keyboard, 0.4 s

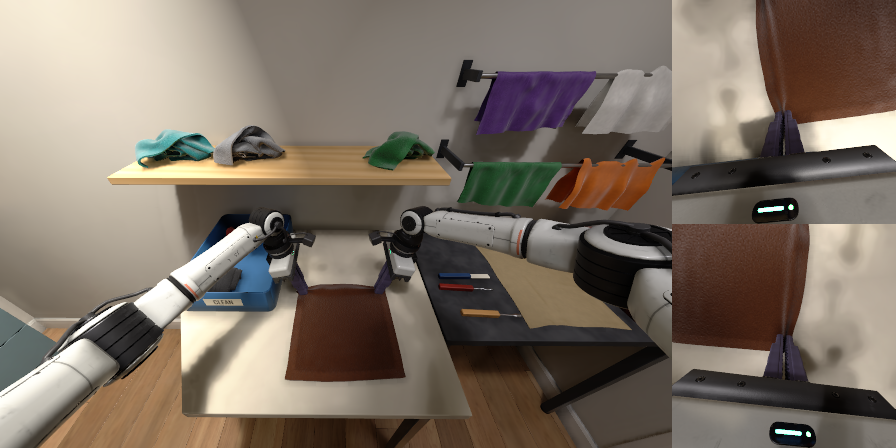R 129 560 413, -23 97 0, 1 0 100, 5. L -98 560 410, 23 97 1, 0 1 -100, 5. Base. Head 0 38. Camera 577, 0 61 79, 100 0 0

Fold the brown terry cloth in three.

R> x1
